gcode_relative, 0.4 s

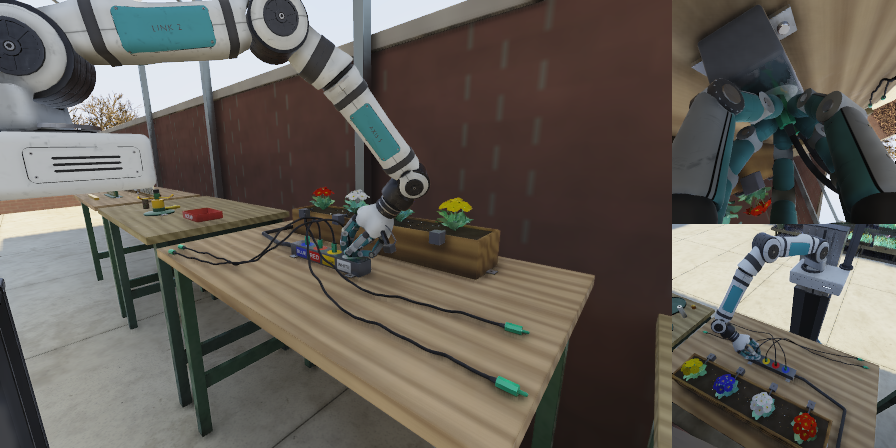R 615 -88 863, -14 64 -75, -16 73 66, 15, tips 0 -15 143, 15 -2 147, 10 13 149, -10 12 149, -14 -2 147. Base. Camera 27 -643 1119, 68 70 -22, 72 -70 -3

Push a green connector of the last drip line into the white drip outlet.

G91 G1 X1.5 Y-4.7 Z6.4 A-1.2 B-0.4 C0.0 S22.2
M100 (thumb) 0.0 -6.0 0.9
M100 (index) 5.1 -2.1 0.5
M100 (middle) 3.6 4.0 -0.2
M100 (ring) -4.3 4.0 -0.2
M100 (little) -5.0 -2.1 0.4
